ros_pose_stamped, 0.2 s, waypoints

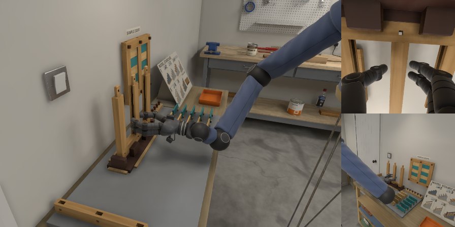R 843 -131 161, 100 4 4, -4 100 0, 53, tips 0 -38 176, 15 38 178, -15 37 178. Base. Camera 492 643 637, 23 -85 -46, -96 -28 4
pose: {position: {x: 0.8429, y: -0.1309, z: 0.1612}, orientation: {x: -0.014, y: 0.691, z: 0.014, w: 0.722}}
gripper: {position: 0.0534}
thumb: {thumb_x: 0.0000, thumb_y: -0.0385, thumb_z: 0.1762}
index: {index_x: 0.0152, index_y: 0.0377, index_z: 0.1781}
middle: {middle_x: -0.0152, middle_y: 0.0372, middle_z: 0.1780}
base: {forward: 0.0000, left: 0.0000, turn_left: 0.000}

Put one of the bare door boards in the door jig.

pose: {position: {x: 0.8134, y: -0.1336, z: 0.1634}, orientation: {x: -0.018, y: 0.694, z: 0.016, w: 0.719}}
gripper: {position: 0.0531}
thumb: {thumb_x: 0.0000, thumb_y: -0.0385, thumb_z: 0.1772}
index: {index_x: 0.0152, index_y: 0.0367, index_z: 0.1781}
middle: {middle_x: -0.0152, middle_y: 0.0362, middle_z: 0.1780}
